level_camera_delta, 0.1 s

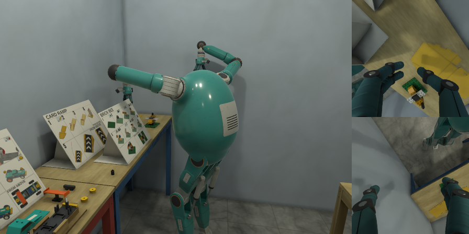R 196 188 2002, -1 100 -1, -65 -1 -76, 126, tips 0 -75 146, 12 74 147, -12 74 147. L -339 386 1733, -1 100 0, -54 0 84, 27, tips 0 23 146, 12 -21 147, -12 -21 147. Base. Camera 568, 0 26 97, 100 -2 0

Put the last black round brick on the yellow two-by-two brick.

R500500500500500500500 L468494441500487499500t500500500i500500500m500500500 B500500500
